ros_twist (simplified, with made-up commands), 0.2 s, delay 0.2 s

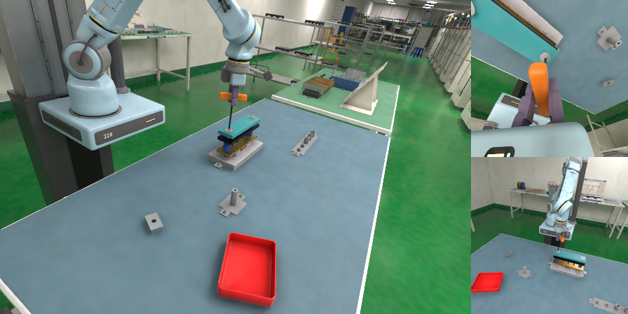R 525 154 227, 1 0 -100, 75 -66 1, 20. Base. Camera 901 -495 486, -40 76 -52, 84 53 13

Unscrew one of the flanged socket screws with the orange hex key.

twist: {linear: {x: 0.003, y: 0.012, z: 0.000}, angular: {x: 0.01, y: 0.02, z: 1.80}}
gripper: {position: 0.000}
cmd_vel: {linear: {x: 0.000, y: 0.000}, angular: {z: 0.00}}
